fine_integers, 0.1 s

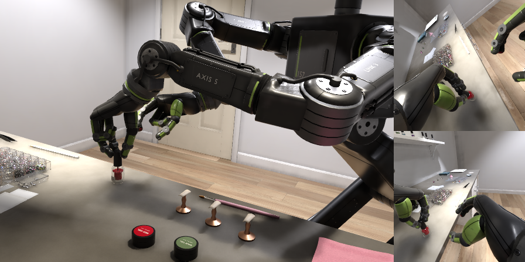R 529 8 88, 61 40 -68, 69 -69 21, 45, tips 16 17 124, 23 77 125, 6 77 125, -10 40 66, -22 39 59. L 612 100 70, 0 1 -100, -79 61 1, 10, tips 15 -31 124, 24 -54 125, 6 -57 125, -10 -41 65, -22 -39 59. Camera 654 796 314, -28 -92 -27, -96 28 6
52883,783,8776,-25130,-11810,-12057,4501,1552,1672,12449,2347,7657,12525,637,7689,12506,-983,4023,6612,-2156,3916,5943,61157,10026,6979,-13831,28152,217,976,1490,-3092,12400,2381,-5423,12540,633,-5713,12504,-979,-4065,6496,-2161,-3922,5864

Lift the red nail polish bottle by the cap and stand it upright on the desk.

52883,782,8775,-25132,-11810,-12057,4528,1541,1684,12450,2341,7639,12523,631,7767,12462,-986,4031,6572,-2138,3916,5945,61158,10032,6986,-13830,28149,212,0,1601,-3687,12319,2281,-5023,12440,627,-5395,12440,-980,-4065,6273,-2050,-3919,5671
